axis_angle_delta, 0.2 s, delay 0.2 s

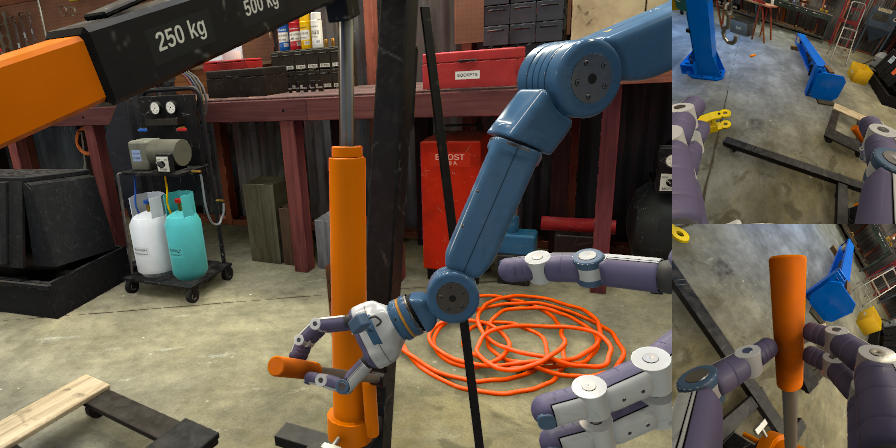R 774 -166 815, 87 -14 -47, 25 -69 68, 20, tips 0 -14 143, 12 23 147, -12 23 147. L 625 231 1068, 93 -28 -24, -24 -96 17, 126, tips 0 75 145, 12 -74 147, -12 -74 147. Camera 768 521 1241, -7 -95 -29, -99 9 -7

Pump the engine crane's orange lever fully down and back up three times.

right position: 0.4 1.3 -2.3; rotation: -0.69 0.71 0.17 4.0; gripper: 1.1; thumb: 0.0 0.0 0.1; index: 0.0 -0.8 -0.2; middle: 0.0 -0.8 -0.2
left position: 0.1 0.0 -0.1; rotation: -0.25 0.29 -0.92 0.1
